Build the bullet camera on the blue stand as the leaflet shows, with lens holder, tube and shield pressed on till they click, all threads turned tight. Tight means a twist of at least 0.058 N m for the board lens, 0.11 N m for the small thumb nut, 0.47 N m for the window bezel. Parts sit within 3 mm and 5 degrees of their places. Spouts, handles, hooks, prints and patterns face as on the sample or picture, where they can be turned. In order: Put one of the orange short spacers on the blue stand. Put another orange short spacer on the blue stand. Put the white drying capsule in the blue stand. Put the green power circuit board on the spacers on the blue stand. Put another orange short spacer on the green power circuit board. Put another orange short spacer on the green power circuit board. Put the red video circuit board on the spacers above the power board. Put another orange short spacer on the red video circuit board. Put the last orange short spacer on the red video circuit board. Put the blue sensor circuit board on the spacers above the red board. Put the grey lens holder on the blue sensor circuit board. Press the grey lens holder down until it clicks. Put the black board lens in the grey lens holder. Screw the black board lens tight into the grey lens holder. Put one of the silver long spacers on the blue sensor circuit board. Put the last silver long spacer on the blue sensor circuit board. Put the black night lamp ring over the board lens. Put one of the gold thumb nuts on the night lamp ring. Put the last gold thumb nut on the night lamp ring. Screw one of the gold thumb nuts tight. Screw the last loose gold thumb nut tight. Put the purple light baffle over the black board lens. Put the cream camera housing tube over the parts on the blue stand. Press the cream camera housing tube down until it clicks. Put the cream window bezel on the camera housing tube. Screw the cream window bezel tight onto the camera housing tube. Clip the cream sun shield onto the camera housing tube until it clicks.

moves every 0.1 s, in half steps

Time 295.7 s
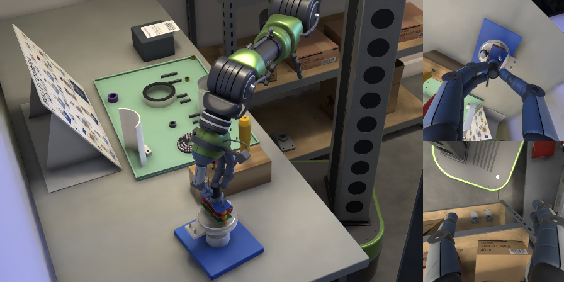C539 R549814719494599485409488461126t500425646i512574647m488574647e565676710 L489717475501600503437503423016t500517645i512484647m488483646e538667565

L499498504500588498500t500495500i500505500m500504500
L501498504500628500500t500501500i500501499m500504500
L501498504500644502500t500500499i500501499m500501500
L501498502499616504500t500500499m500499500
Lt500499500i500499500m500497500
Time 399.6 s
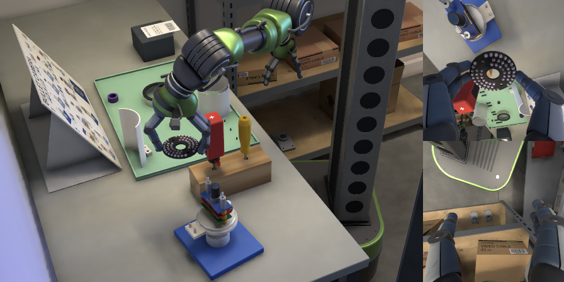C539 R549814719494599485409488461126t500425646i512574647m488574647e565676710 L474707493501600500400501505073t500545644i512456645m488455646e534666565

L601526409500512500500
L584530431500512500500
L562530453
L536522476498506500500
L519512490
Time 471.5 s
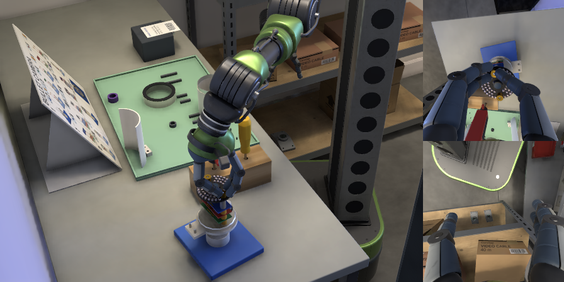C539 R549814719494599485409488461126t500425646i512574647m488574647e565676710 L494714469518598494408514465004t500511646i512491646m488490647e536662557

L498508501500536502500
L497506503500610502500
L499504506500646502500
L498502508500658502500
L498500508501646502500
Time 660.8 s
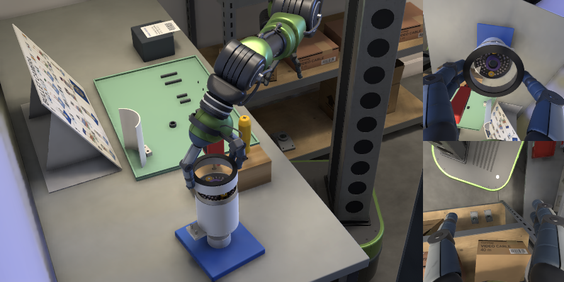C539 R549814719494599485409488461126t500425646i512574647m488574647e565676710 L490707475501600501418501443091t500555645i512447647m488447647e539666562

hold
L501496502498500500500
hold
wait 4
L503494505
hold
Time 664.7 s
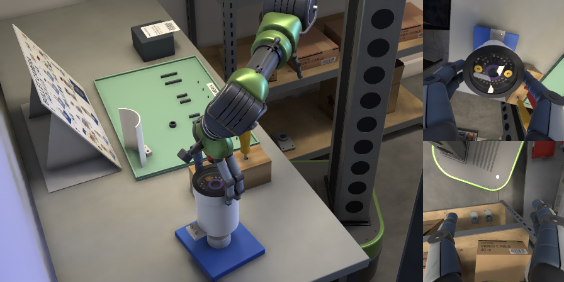C539 R549814719494599485409488461126t500425646i512574647m488574647e565676710 L490714475500600500440501580096t500558645i512445646m488445646e532650541

Lt500502500i500497500
Lm500497500
Li500499500m500498500
hold
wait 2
L501488502498474500500
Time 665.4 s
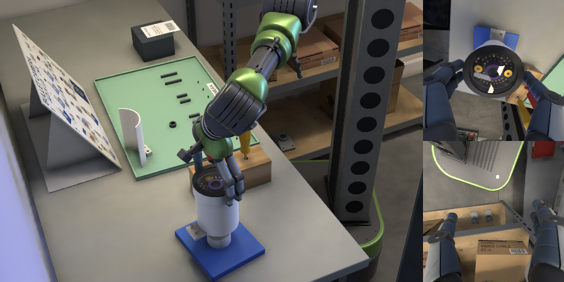C539 R549814719494599485409488461126t500425646i512574647m488574647e565676710 L490714475501600499440501580101t500560645i512442646m488442647e532650541

L501480502498446500500
L503472503500416500500
L503470503500396502500
L503474503500384502500
L503482505500378502500t500495500i500505500m500504500
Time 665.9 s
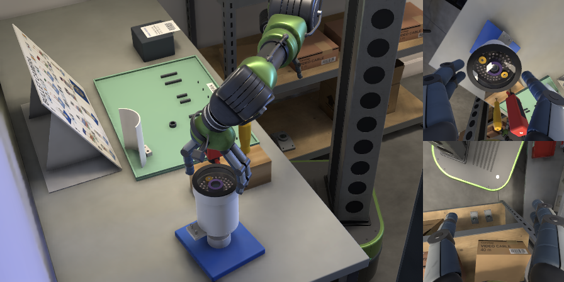C539 R549814719494599485409488461126t500425646i512574647m488574647e565676710 L490710474502600499407502537101t500560645i512442646m488442647e536658549

L501488504500376502500t500494500m500505500
L501492504500376502500t500494500i500505500m500505500
L499494504500378502500t500495501i500504501
L499496504500380502500t500489501i500509501m500508501
L500496502500394502500t500499500i500501500m500501500
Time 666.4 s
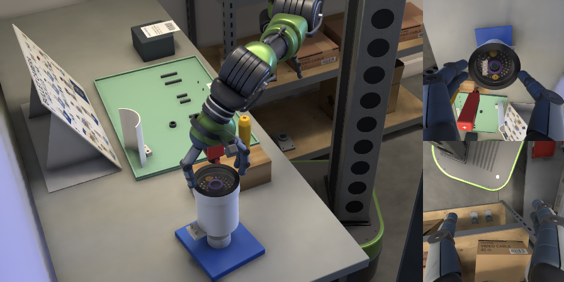C539 R549814719494599485409488461126t500425646i512574647m488574647e565676710 L490709475502600501412502453085t500551646i512449647m488448647e539665561

L500496502498414501500t500502500
L500496502498444501500t500505499
Lt500503500
Lt500501500
Li500499500
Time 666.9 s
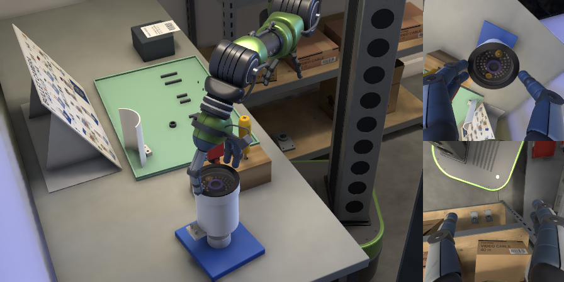C539 R549814719494599485409488461126t500425646i512574647m488574647e565676710 L490708475501600501437501423088t500553646i512449647m488448647e538667565

hold
hold
L501506502
L501512502500508500500
L501514502500548500500
L501508502500596500500
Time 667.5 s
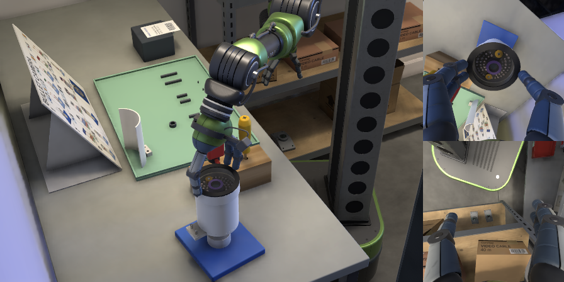C539 R549814719494599485409488461126t500425646i512574647m488574647e565676710 L490710475501600501432501427089t500554646i512448646m488448646e538667564

L501506502500634500500
L501504502500654500500
L501502504501660502500t500497500i500501500
L501500504501662502500t500496500i500503500m500503500
L501494502501662502500t500491501i500507501m500506501
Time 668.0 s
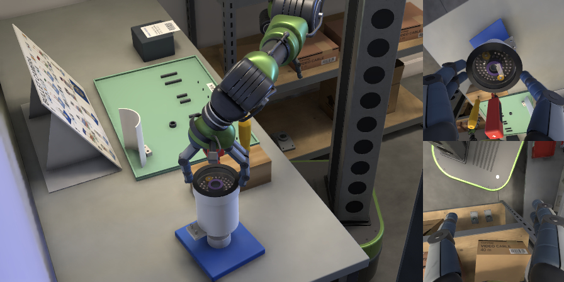C539 R549814719494599485409488461126t500425646i512574647m488574647e565676710 L490711475503600499402503517092t500556645i512446646m488447646e537660553

L501490502501646502500t500488501i500511501m500510501
L501482504503564503500t500489501i500510501
L499476504501468502500m500508500
L500476502501392502500t500491500i500509500
L501486502500356502500t500494500i500506500
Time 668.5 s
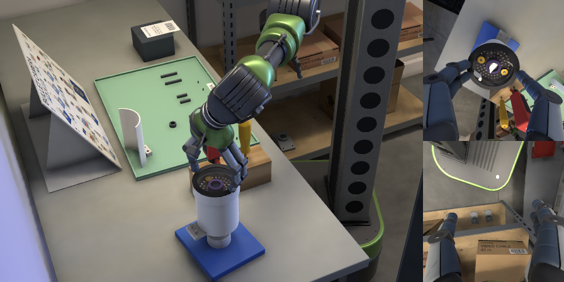C539 R549814719494599485409489461126t500425646i512574647m488574647e565676710 L490709475502600499411502546077t500548646i512454647m488454647e536657548

L501492502500342502500t500505500i500495500m500495500
L500498502500340502500t500507500i500493500m500493500
L500506500499340504500
L500514500497358503500
L500514502497440503500
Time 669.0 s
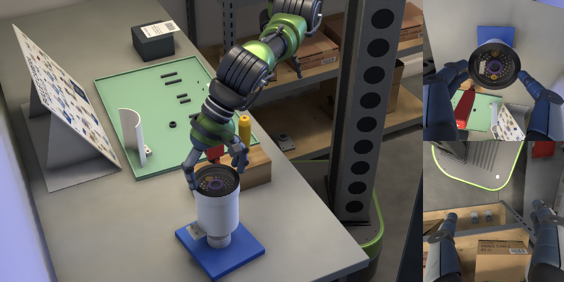C539 R549814719494599485409488461126t500425646i512574647m488574647e565676710 L490709475502600502418502443088t500553646i512449647m488448647e539666562

L500510502498536501500
L501506504500610500500
L501504502500646500500
L501502504500658502500t500497500m500501500
L501500504501662502500
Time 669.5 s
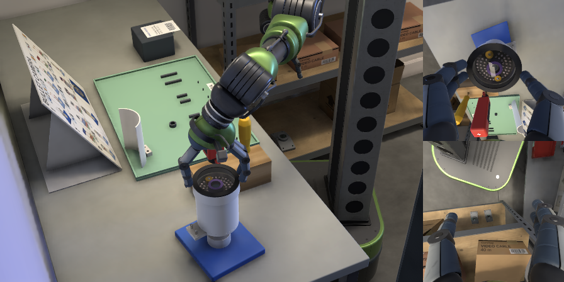C539 R549814719494599485409488461126t500425646i512574647m488574647e565676710 L490711475503600500400503495092t500556645i512447647m488447647e538662556

L501496504501664502500t500495501i500502500
L501490504503648503500m500502500
L501482504503566505500t500494501i500503500
L499476504503468503500
L501478504501392502500t500494500i500504500m500503500
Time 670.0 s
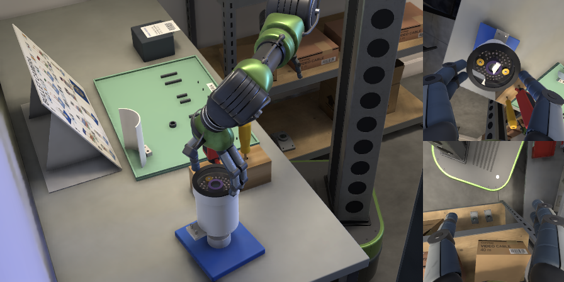C539 R549814719494599485409489461126t500425646i512574647m488574647e565676710 L490710475501600499420502560089t500553646i512447647m488447646e535654546

L501486502500356502500i500502500
L501492502500344502500t500499500i500499500m500500501
L500496502500342502500t500502500i500499500m500499500
L500506502500340502500t500503500
L498514501497358503500t500503500
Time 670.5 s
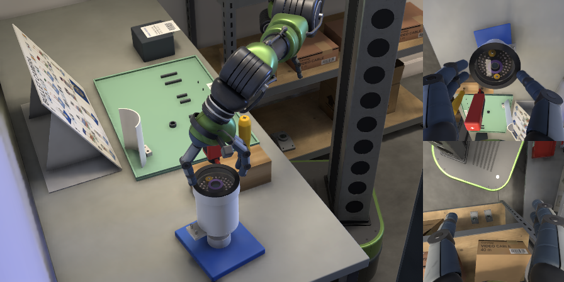C539 R549814719494599485409488461126t500425646i512574647m488574647e565676710 L491708475503600502408503461086t500551646i512448647m488448647e538664560

L498514501497440503500
L500510502498536501500
L501506502500610500500
L503504503500646500500
L501500502500658502500
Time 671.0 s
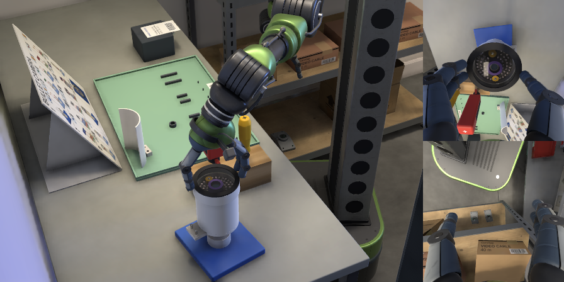C539 R549814719494599485409488461126t500425646i512574647m488574647e565676710 L490711475503600501404503474092t500556645i512447646m488447646e538664559

L501498504501662502500t500497500
L501496504501662502500t500496500
L501492504503646503500t500495500i500502500m500502500
L501484504503562503500i500503501m500502501
L499478504503466503500t500495501
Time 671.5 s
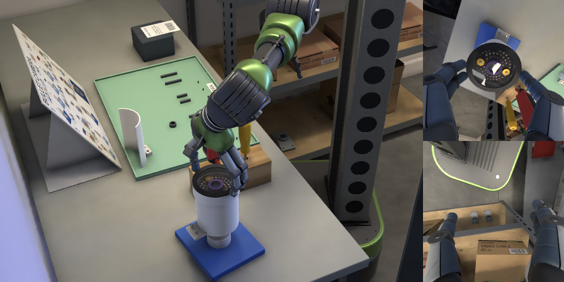C539 R549814719494599485409488461126t500425646i512574647m488574647e565676710 L490710475502600499425502566091t500555645i512446646m488447646e534654545

L501478502501390502500t500495501i500504501m500503501
L501486502500356502500i500502500m500502500
L501490502500344502500t500501500i500500499m500500499
L500496502500342502500m500499500
L500500502500340502500t500503500i500499500m500499500
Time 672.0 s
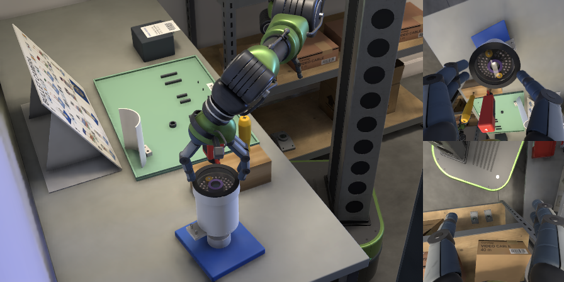C539 R549814719494599485409488461126t500425646i512574647m488574647e565676710 L491708475503600501402503482085t500551646i512449646m488449647e538663557

L500502502497348503500i500499500
L500500502495390503500
hold
L501498502498476501500
hold
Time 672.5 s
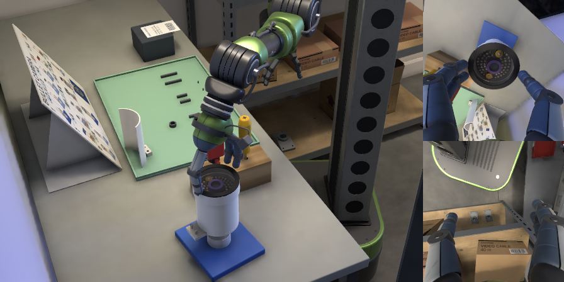C539 R549814719494599485409488461126t500425646i512574647m488574647e565676710 L490708475501600500436501423088t500553646i512448646m488448647e538667565

hold
hold
hold
hold
L500504502
L498510501500508500500
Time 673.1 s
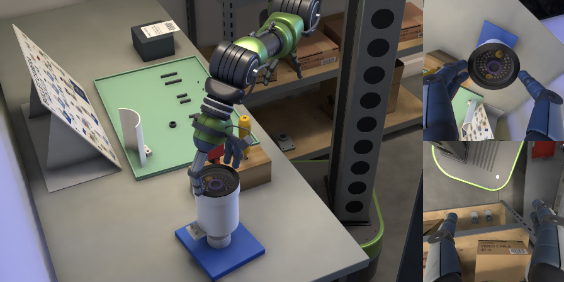C539 R549814719494599485409488461126t500425646i512574647m488574647e565676710 L490709475501600501437501422088t500553646i512448646m488448647e538667565

L498512501500550500500
L500510502500598500500
L501506502500636500500
L502504500500654502500
L500502502500660502500t500497500
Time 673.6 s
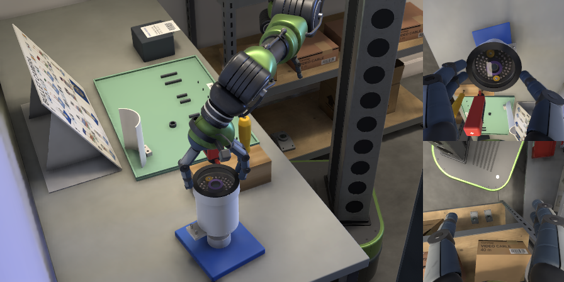C539 R549814719494599485409488461126t500425646i512574647m488574647e565676710 L490711475503600500401503485092t500556646i512446646m488447647e538664559

L500500502501660504500i500502501
L500496502501660502500t500496500i500503501m500502500
L501492502501644502500t500496500m500503500
L501484504501562502500i500504501m500504500
L500476502501466502500t500495500i500505500
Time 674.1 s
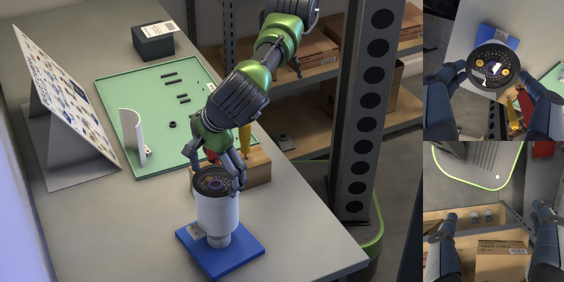C539 R549814719494599485409489461126t500425646i512574647m488574647e565676710 L490710475501600499424502565091t500554645i512446647m488446646e534653545

L500478502501390502500
L501486502500356502500i500504500m500503500
L501492502500344502500t500501500i500499500m500500501
L501496502500342502500t500502500m500499500
L500506502500340502500i500498500
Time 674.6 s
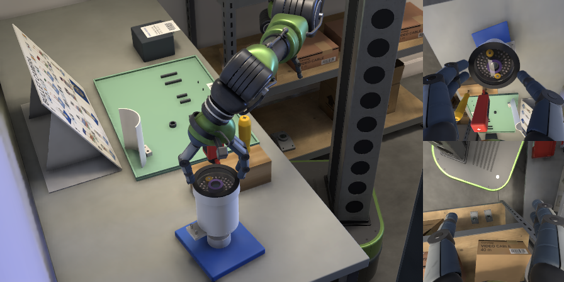C539 R549814719494599485409488461126t500425646i512574647m488574647e565676710 L490708475502600501404503472086t500552645i512449647m488449647e538663557

L498514501497356503500t500502500
L498514500497440503500
L500510502498536501500
L501506502500610500500
L501504502500646500500
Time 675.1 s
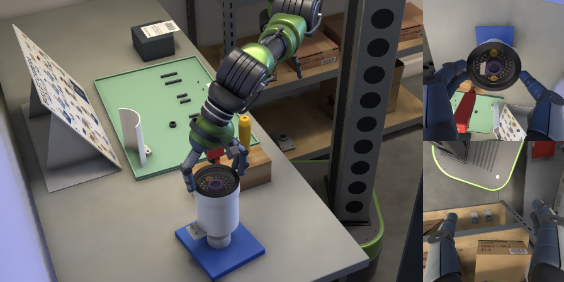C539 R549814719494599485409488461126t500425646i512574647m488574647e565676710 L490711475503600501407503463091t500555645i512446646m488447646e538665561

L501502502500658502500
L501500502501662504500t500497501
L500498502501664504500i500503500
L499492504503648505500t500496501m500502501
L499484504503566505500t500495501i500504500
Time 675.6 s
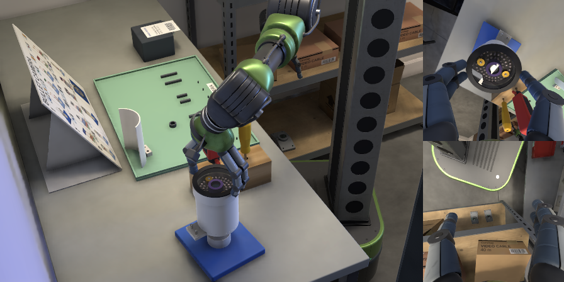C539 R549814719494599485409488461126t500425646i512574647m488574647e565676710 L490711475502600498423503563092t500555646i512447646m488446646e535655546

L499476506503468503500m500503501
L501478504501392502500t500495500
L503484505500356500500m500503500
L501492502500344502500t500500499i500499500m500501499
L500496502500340502500t500502499m500499499
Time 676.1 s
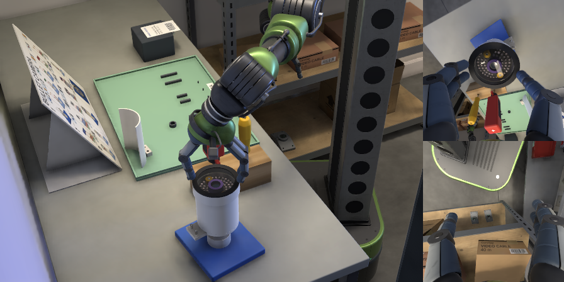C539 R549814719494599485409488461126t500425646i512574647m488574647e565676710 L490708475503600500400503493084t500551645i512450646m488449647e538661554

L498506501499340504500t500503500m500499500
L498514501497358503500i500499500m500499500
L498514501497440503500
L500510502498536501500
L501506502500610500500
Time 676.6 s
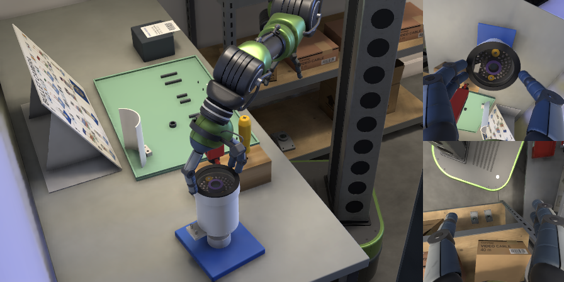C539 R549814719494599485409488461126t500425646i512574647m488574647e565676710 L490710475501600501420502440089t500554645i512447646m488448646e538666563

L503504503500646502500
L501500502500658502500t500498500
L501500502501662504500t500497500
L500496502501664502500i500503501
L500492502503646503500m500502501
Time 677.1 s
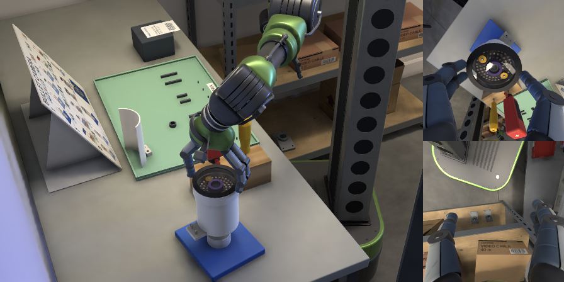C539 R549814719494599485409488461126t500425646i512574647m488574647e565676710 L490711475503600498413503549092t500555645i512446646m488446646e536658549

L499484504503564503500t500496501
L499478504503468503500t500495501m500503501
L501480504501392502500i500503500
L501486504500356502500
L501490504500344502500t500501500i500500499m500500499
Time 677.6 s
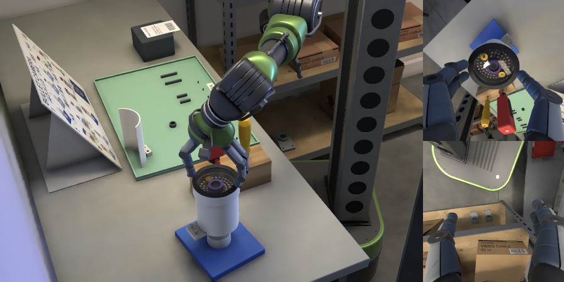C539 R549814719494599485409488461126t500425646i512574647m488574647e565676710 L490709475503600500401503516084t500551646i512450647m488449647e537659551

L500494502499342504500i500499500
L500500502499340504500
L500502502497348503500i500499500m500499500
L500502502497390503500
hold
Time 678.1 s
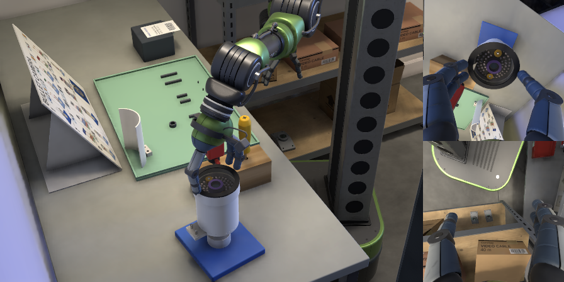C539 R549814719494599485409489461126t500425646i512574647m488574647e565676710 L490709475501600501432502426087t500552646i512448647m488448646e538666564

L501498502498476501500
hold
hold
hold
hold
L501504502
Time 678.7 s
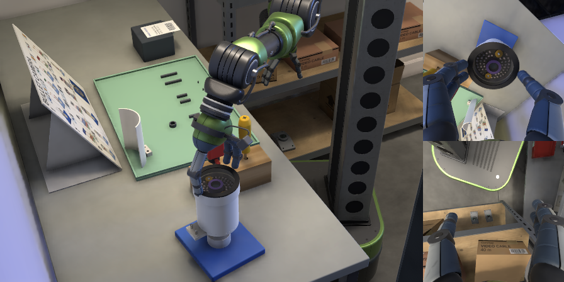C539 R549814719494599485409488461126t500425646i512574647m488574647e565676710 L490709475500600501437501422087t500552646i512448647m488448647e538667565

L501510502500508500500
L501512502500550498500
L501510502500598498500
L501506502500636500500
L501504502501654502500t500499500
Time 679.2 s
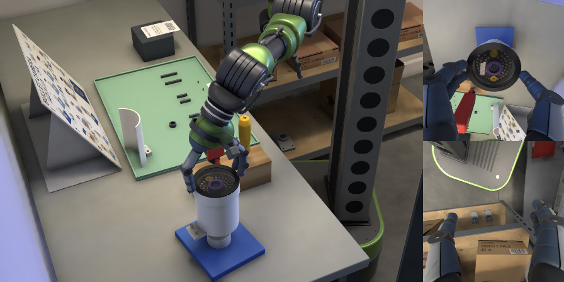C539 R549814719494599485409488461126t500425646i512574647m488574647e565676710 L490711475503600500407503463091t500555645i512447646m488447646e538665561

L501502502501660502500t500498500m500501500
L501500502501662502500t500497500
L501496502501662502500t500496500
L499492504503646505500t500496500m500502500
L499484504503562505500t500495500i500503500m500503500
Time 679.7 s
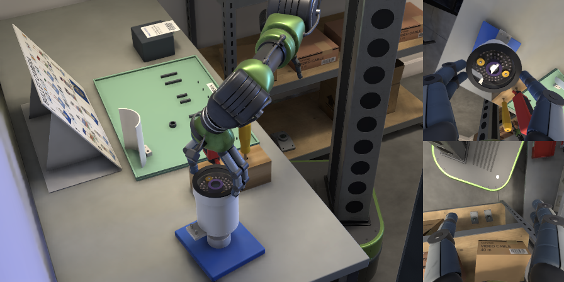C539 R549814719494599485409488461126t500425646i512574647m488574647e565676710 L490711475502600499423502564092t500555645i512446646m488446646e535655546

L499476504501466502500i500504501
L501478502500392502500m500504501
L503486503500356500500t500497501i500502501m500502501
L501492502500346502500t500501500i500499500m500499500
L500496502500342502500m500499500
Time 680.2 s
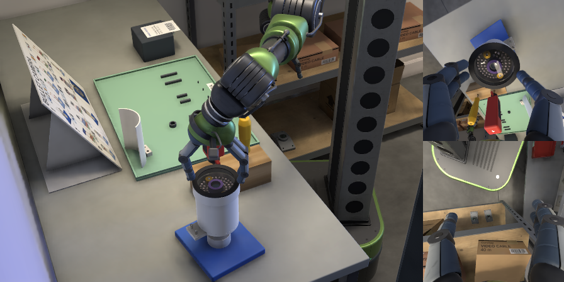C539 R549814719494599485409488461126t500425646i512574647m488574647e565676710 L490708475503600500400503494085t500551645i512449647m488449647e538661554

L500506502499340504500t500502500
L498514501497356503500
L498514501497440503500t500501500
L500510502498536501500
L501506504500610500500
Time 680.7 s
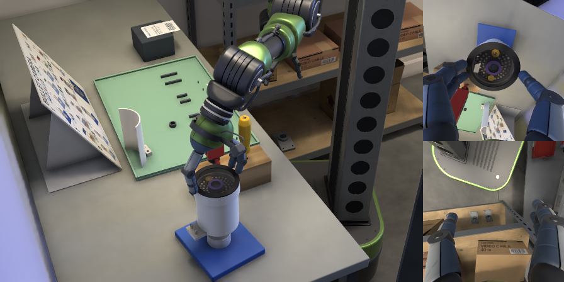C539 R549814719494599485409488461126t500425646i512574647m488574647e565676710 L490710475502600501416502446090t500554645i512447647m488447647e538666563

L503504503500646500500
L501500502501658502500i500502500m500501500
L501498502501662504500t500497501
L500496502501662504500i500503500
L500492502503646505500t500496501m500502500
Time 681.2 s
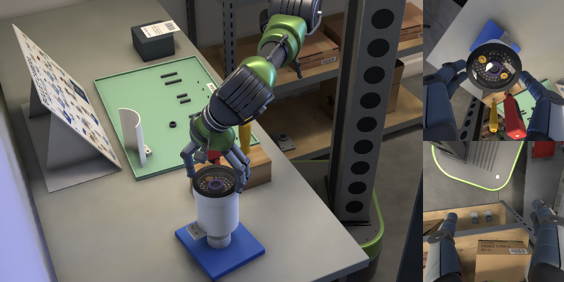C539 R549814719494599485409488461126t500425646i512574647m488574647e565676710 L490711475502600498413503549092t500555645i512446646m488447647e536658549

L499484504503564503500t500495501i500504500
L499478504501468502500m500503500
L499480504502392500500i500504500
L501486502500356500500t500497500
L501490502500344502500i500499500m500500501
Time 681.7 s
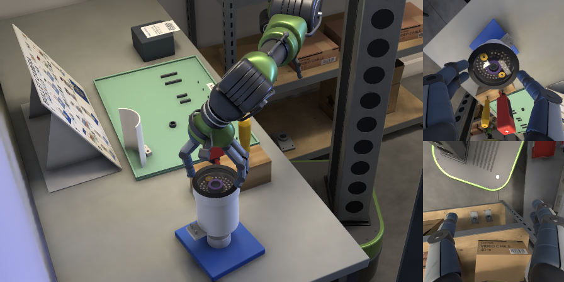C539 R549814719494599485409488461126t500425646i512574647m488574647e565676710 L490709475503600500401503515084t500551646i512450646m488449647e537659551

L501496502500342502500t500501499m500499500
L500506502499342504500t500502499
L500514502497358503500
L498514501497440503500t500502500
L498510501498536501500
